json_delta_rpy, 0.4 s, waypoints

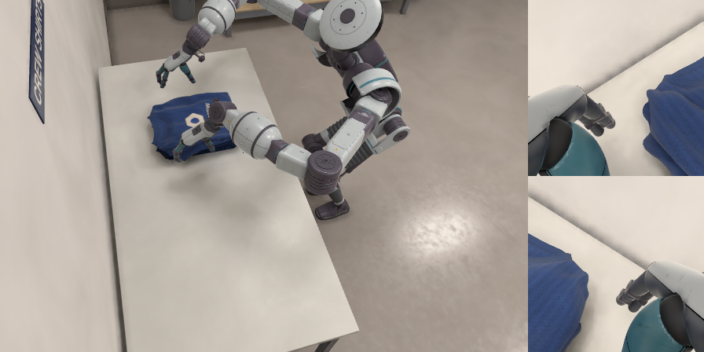R 822 -268 120, 0 0 -100, 100 -6 0, 119, tips 21 -14 152, 30 128 154, 6 130 155. L 821 155 120, 0 0 -100, -100 -6 0, 119, tips 22 14 152, 30 -129 154, 6 -130 155. Base. Camera 931 1247 1509, -21 -54 -82, -96 28 6

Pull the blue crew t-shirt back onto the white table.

{"right": {"position": {"x": -54.2, "y": 3.0, "z": 77.3}, "rotation": {"roll": 0.0, "pitch": 0.2, "yaw": 0.0}, "thumb": {"thumb_x": 0.0, "thumb_y": 0.0, "thumb_z": 0.2}, "index": {"index_x": 0.1, "index_y": 2.0, "index_z": -0.3}, "middle": {"middle_x": 0.1, "middle_y": 0.0, "middle_z": 0.3}}, "left": {"position": {"x": -54.0, "y": -2.5, "z": 76.7}, "rotation": {"roll": 0.1, "pitch": 0.1, "yaw": 0.0}, "thumb": {"thumb_x": 0.1, "thumb_y": 0.0, "thumb_z": 0.1}, "index": {"index_x": 0.1, "index_y": 0.4, "index_z": 0.2}, "middle": {"middle_x": 0.1, "middle_y": -0.2, "middle_z": 0.0}}, "base": {"forward": -0.1, "left": 0.1, "turn_left": 0.0}}
